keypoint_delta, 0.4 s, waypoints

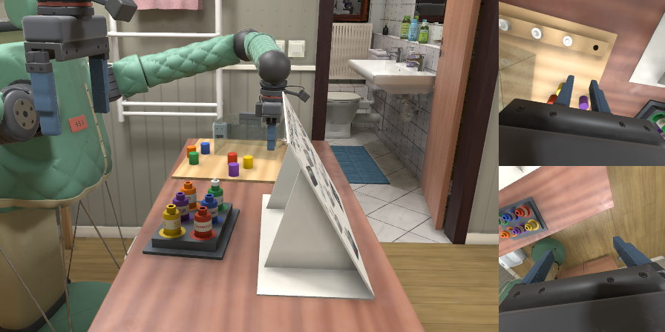R -220 134 574, 0 100 0, -19 0 -98, 110. L 64 358 1191, -1 100 0, -10 0 -99, 29. Camera 453, 0 34 94, 100 -1 0

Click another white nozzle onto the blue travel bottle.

R500500500 L557528534500500502499500502
